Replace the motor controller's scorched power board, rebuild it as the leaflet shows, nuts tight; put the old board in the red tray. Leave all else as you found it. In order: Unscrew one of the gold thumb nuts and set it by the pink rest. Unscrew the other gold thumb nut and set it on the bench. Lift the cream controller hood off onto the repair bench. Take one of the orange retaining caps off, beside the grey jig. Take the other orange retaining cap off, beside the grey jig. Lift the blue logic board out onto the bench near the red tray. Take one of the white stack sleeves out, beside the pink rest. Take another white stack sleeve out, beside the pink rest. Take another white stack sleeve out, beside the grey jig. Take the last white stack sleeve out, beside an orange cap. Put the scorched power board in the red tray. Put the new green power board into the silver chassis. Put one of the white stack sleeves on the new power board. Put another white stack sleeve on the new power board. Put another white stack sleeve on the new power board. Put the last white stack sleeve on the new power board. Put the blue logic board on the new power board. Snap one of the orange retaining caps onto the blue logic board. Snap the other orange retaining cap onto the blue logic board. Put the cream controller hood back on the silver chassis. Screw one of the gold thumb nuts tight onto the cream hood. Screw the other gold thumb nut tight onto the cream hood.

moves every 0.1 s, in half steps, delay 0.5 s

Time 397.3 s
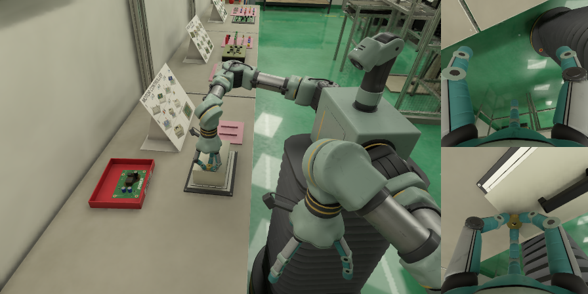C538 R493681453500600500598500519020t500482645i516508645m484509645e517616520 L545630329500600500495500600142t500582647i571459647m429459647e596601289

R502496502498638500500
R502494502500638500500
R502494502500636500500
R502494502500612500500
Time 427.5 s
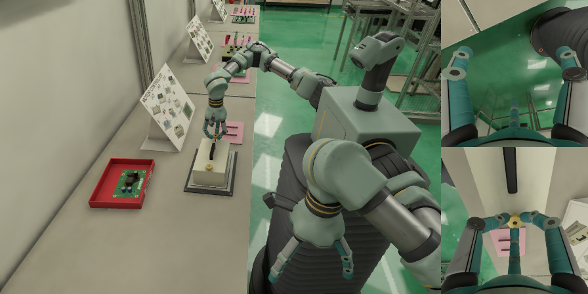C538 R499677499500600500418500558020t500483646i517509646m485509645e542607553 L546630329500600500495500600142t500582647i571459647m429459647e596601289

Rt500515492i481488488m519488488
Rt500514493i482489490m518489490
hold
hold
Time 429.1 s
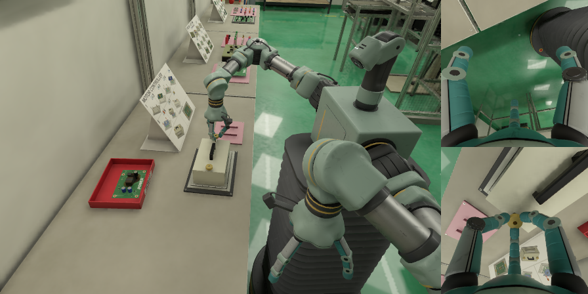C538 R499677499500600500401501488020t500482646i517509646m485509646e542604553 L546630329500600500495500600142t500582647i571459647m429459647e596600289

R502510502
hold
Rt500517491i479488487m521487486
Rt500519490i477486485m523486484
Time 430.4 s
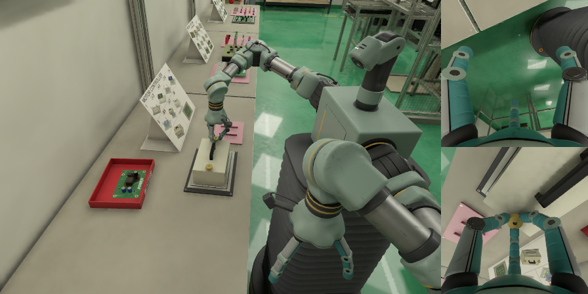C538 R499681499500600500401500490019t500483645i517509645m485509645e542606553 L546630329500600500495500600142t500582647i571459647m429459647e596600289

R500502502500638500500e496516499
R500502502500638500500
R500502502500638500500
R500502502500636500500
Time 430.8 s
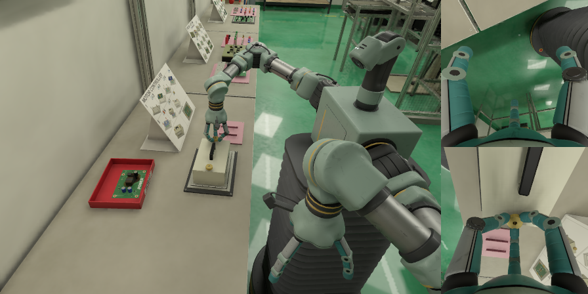C538 R499681499500600500415500552019t500483646i517509645m485509645e542608554 L546630329500600500495500600142t500582647i571459647m429459647e596600289

R501502504500636500500
R501502504500636500500
R501502504500638500500
R501502504500638500500
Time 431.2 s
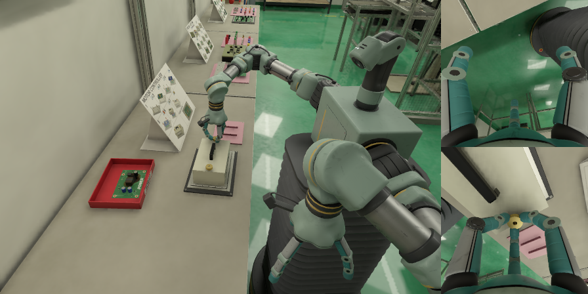C538 R499681499500600500477500597019t500483646i517509645m485509645e542611554 L546630329500600500495500600142t500582647i571459647m429459647e596600289

R501502504502638500500
R501502504502638500500
R501502504500638500500e498514498
R503502506500636500500
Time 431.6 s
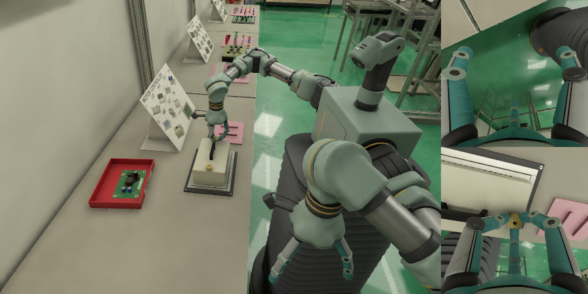C538 R499681499500600499552501585019t500483646i517509645m485508645e542614555 L546630329500600500495500600142t500582647i571459647m429459647e596600289

R503502506500636500500
R503502506500636498500
R503502506500638498500
R503502506500638500500
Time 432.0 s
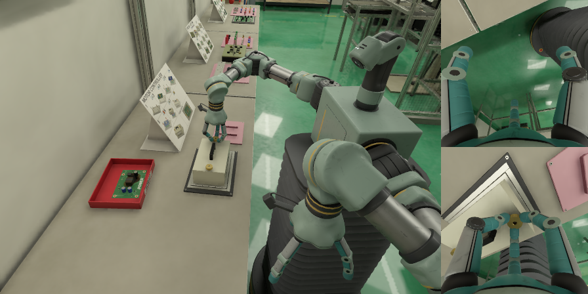C538 R499681499500600500597500523019t500483645i517509645m485508645e542618555 L546630329500600500495500600142t500582647i571459647m429459647e596600289

R505502503500638500500
R505500503500638500500
R505500503500638498500
R505502503500638498500
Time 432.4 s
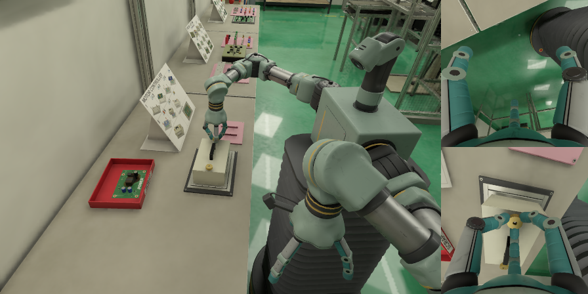C538 R498681499500600500585500447019t500483645i517509645m485509645e542620555 L546630329500600500495500600142t500582647i571459647m429459647e596601289

R505502503500636498500
R505500503500630500500
R504500501500592500500
R504500501500550500500
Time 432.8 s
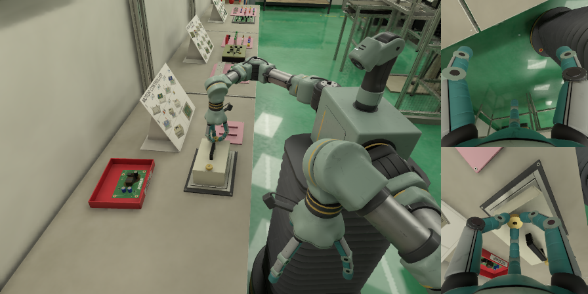C538 R498681499499600500522500402019t500483645i516509645m485509645e542624555 L546630329500600500495500600142t500582647i571459647m429459647e596601289

hold
hold
hold
Rt500516492i480489489m519488488
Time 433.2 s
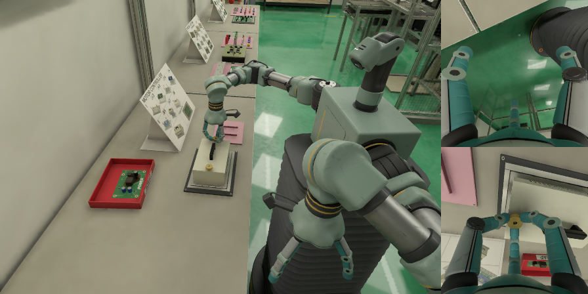C538 R498681499500600500448500414019t500483645i517509645m485509645e542628555 L546630329500600500495500600142t500582647i571459647m429459647e596601289

R502498500t500506498i493496497m507495497
R502498500500498500500t500499500i501500500m499500500
R502498500500490500500t500498500i502501500m499501500
R502498500500454500500t500497500i502501500m498501500
R502498500500412500500t500496500i503502500m497502500
R502498500500380500500t500494500i504503500m495503500
R502498502500368500500m495503500
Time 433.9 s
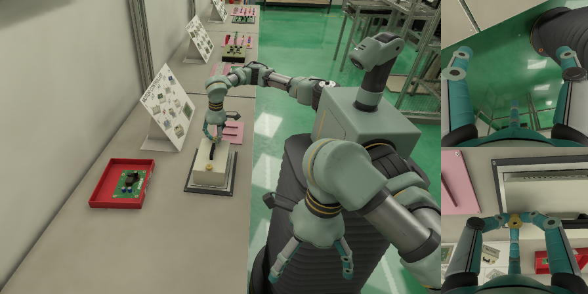C538 R498681499500600500437500422020t500482646i517509646m485509645e542630554 L546630329500600500495500600142t500582647i571459647m429459647e596601289

R502498502500364500500m496502501
R502498502500364500500i501501501
R502496502500364500500t500499501
R502498502500364500500
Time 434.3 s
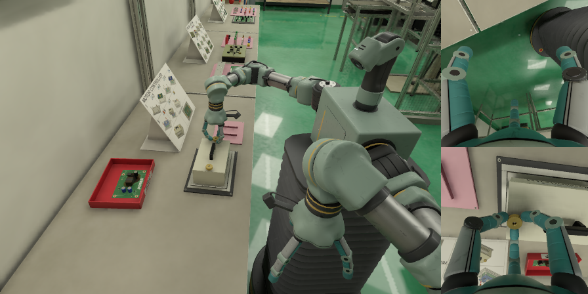C538 R498681499500600500455500410027t500478646i519511646m482510646e542629554 L546630329500600500495500600142t500582647i571459647m429459647e596601289

R502498502500364500500
R502498502500364500500
R502498500500362500500
R502496500498362500500e497474496
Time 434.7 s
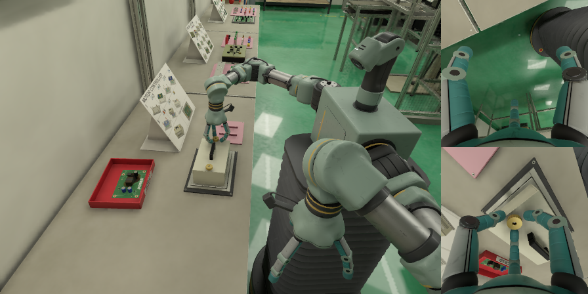C538 R498681499500600500531500405037t500474646i523513646m477513646e542625555 L546630329500600500495500600142t500582647i571459647m429459647e596601289

R502496500500364500500
R502496502500364500500
R502498502500364500500
R502498502500364500500
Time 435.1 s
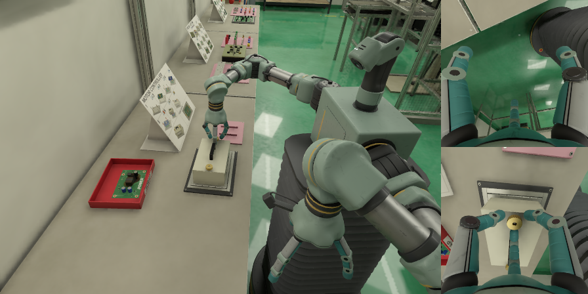C538 R499681499500600500590500455037t500473647i523514647m477513647e542621555 L546630329500600500495500600142t500582647i571459647m429459647e596601289

R502498500498364500500
R502498500498364500500
R502498500500362500500
R502498502500362500500
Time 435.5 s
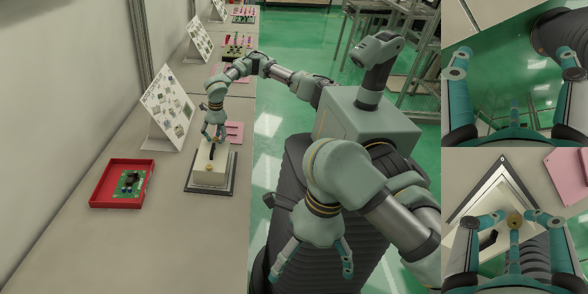C538 R498681499500600500594500533038t500473647i523514647m477513647e542616555 L546630329500600500494500600142t500582647i571459647m429459647e596600289

R502498502500364500500
R502498502500364500500
R502498502500364500500
R502496500500364500500
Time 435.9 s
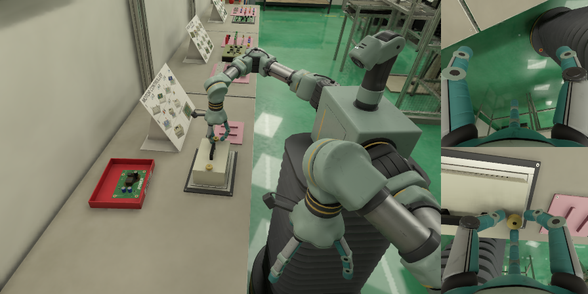C538 R499681499500600500543500590038t500473647i523514647m477513647e542614554 L546630329500600500495500600142t500582647i571459647m429459647e596600289

R502496500498364500500
R502498502498364500500e496478490
R502498502500364500500
R502498502500370500500
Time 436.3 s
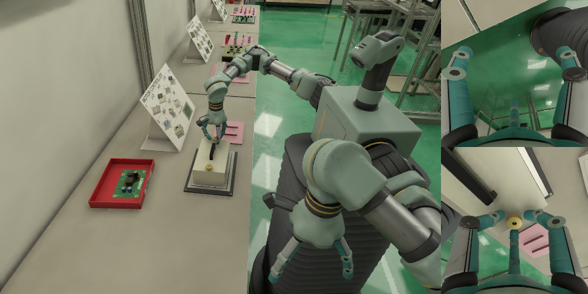C538 R499681499500600500465500594038t500473647i523514647m477513647e542611554 L546630329500600500495500600142t500582647i571459647m429459647e596600289

R502496500500408500500
R502498500500450500500
R502498502
hold
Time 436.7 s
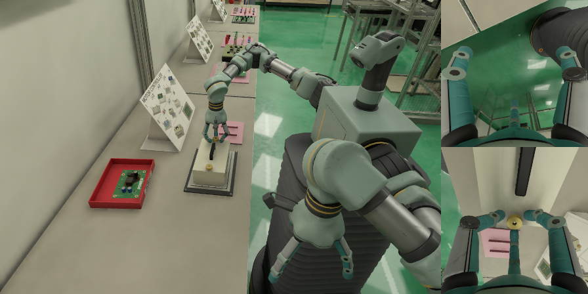C538 R499681499500600500409500541038t500473647i523514647m477513647e542608553 L546630329500600500495500600142t500582647i571459647m429459647e596600289

R502498502i501500500
hold
Rt500506500i495497500m505498500
Ri495497500
